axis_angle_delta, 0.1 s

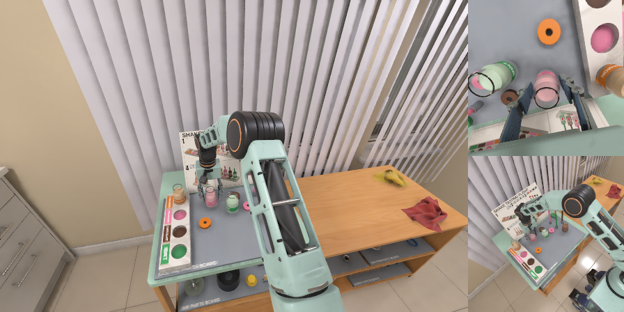R 622 118 65, -1 0 -100, 1 100 0, 61. Base. Camera 7 120 699, 81 -14 -57, -17 -99 0

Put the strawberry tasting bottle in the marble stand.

position: 0.0 0.0 0.1; rotation: 0.04 -0.17 0.98 0.3
base: 0.0 0.0 0.0
